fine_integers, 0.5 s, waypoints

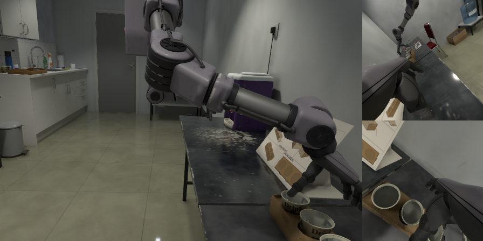R 422 -573 885, -12 0 -99, 99 -4 -12, 96, tips 16 -30 115, 28 123 112, 5 124 114, -18 123 110, -45 125 81. L 301 82 923, 0 -14 -99, 3 99 -14, 71, tips 15 12 123, 26 -105 125, 5 -44 74, -11 -40 66, -27 -37 59. Base. Camera 17 -1037 1192, 12 96 -25, 99 -11 5
42191,-57334,88476,-21993,-21220,1346,9600,1577,-2983,11477,2797,12328,11206,500,12400,11359,-1792,12349,11011,-4503,12528,8136,30100,8218,92323,-436,-31328,2255,7133,1483,1209,12284,2586,-10487,12463,500,-4360,7393,-1131,-4008,6582,-2698,-3730,5938,0,0,0

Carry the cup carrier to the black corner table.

42168,-57252,89197,-21813,-21382,1259,9600,1509,-3812,10609,2876,13253,10446,500,13312,10514,-1913,13298,10187,-4455,12527,8219,30093,8201,92355,-570,-31329,2243,7146,1523,1175,12270,2619,-10435,12459,500,-4407,7345,-1158,-4025,6564,-2714,-3715,5920,1,12,0
